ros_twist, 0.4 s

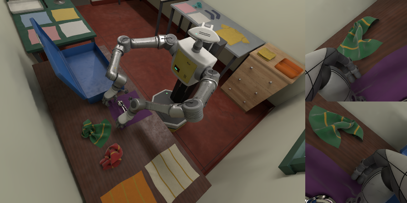R 731 -104 809, -3 0 -100, 100 0 -3, 39, tips 14 23 134, 25 79 135, 6 79 135, -11 79 132. L 738 96 809, -2 0 -100, -100 0 2, 39, tips 14 -23 134, 26 -78 135, 7 -79 136, -11 -44 71. Base. Camera 905 474 1776, -40 -36 -84, -81 58 14

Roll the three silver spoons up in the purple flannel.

right_twist: {linear: {x: 0.000, y: 0.000, z: -0.012}, angular: {x: 0.00, y: 0.00, z: 0.00}}
right_gripper: {position: 0.040}
right_thumb: {thumb_x: 0.000, thumb_y: 0.000, thumb_z: 0.000}
right_index: {index_x: 0.000, index_y: 0.000, index_z: 0.000}
right_middle: {middle_x: 0.000, middle_y: 0.000, middle_z: 0.000}
right_ring: {ring_x: 0.000, ring_y: 0.000, ring_z: 0.000}
left_twist: {linear: {x: -0.001, y: -0.001, z: -0.011}, angular: {x: 0.00, y: 0.00, z: 0.00}}
left_gripper: {position: 0.039}
left_thumb: {thumb_x: 0.000, thumb_y: 0.000, thumb_z: 0.000}
left_index: {index_x: 0.000, index_y: 0.000, index_z: 0.000}
left_middle: {middle_x: 0.000, middle_y: 0.000, middle_z: 0.000}
left_ring: {ring_x: 0.000, ring_y: 0.000, ring_z: 0.000}
cmd_vel: {linear: {x: 0.000, y: 0.000}, angular: {z: 0.000}}
